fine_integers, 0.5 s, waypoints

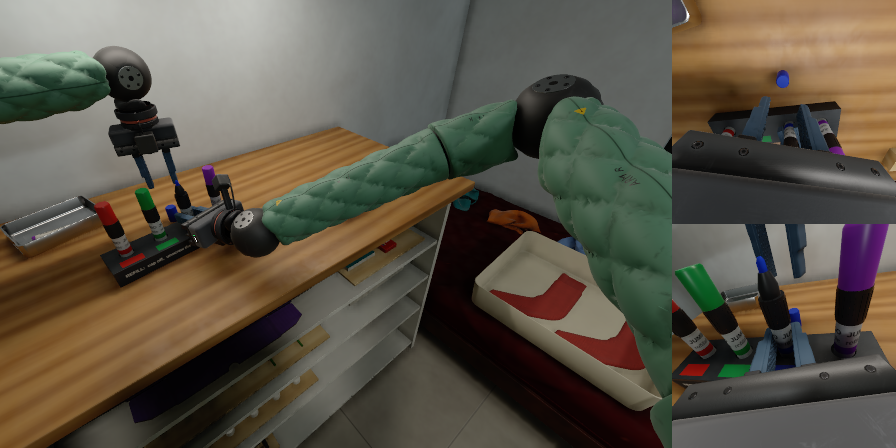R 700 310 57, 53 83 -17, 84 -54 1, 20. L 753 369 112, 0 0 -100, 44 -90 0, 36. Base. Camera 149 3 437, 80 -1 -59, -1 -100 0
69967,31046,5696,-17711,-9802,-14924,2042,75312,36893,11150,30544,7170,25,3631,0,0,0

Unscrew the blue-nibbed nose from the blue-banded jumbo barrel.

69977,31077,5677,-17714,-9805,-14923,51,70908,32051,17744,30658,-6899,-43,3631,-1,-4,5
